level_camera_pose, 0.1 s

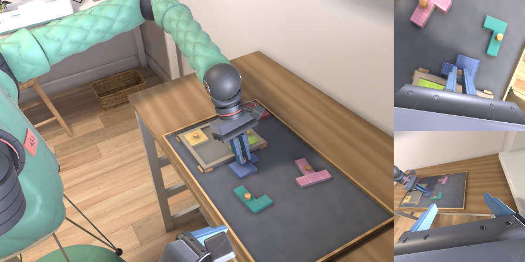R 28 460 276, 63 52 58, 65 6 -75, 110. L 57 660 693, 20 94 -27, -82 0 -57, 13. Camera 1460, -6 63 78, 100 9 0
R507615319563552558565506425110 L514665423520594473418500443013

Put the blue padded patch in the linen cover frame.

L514663423520594473418500442000
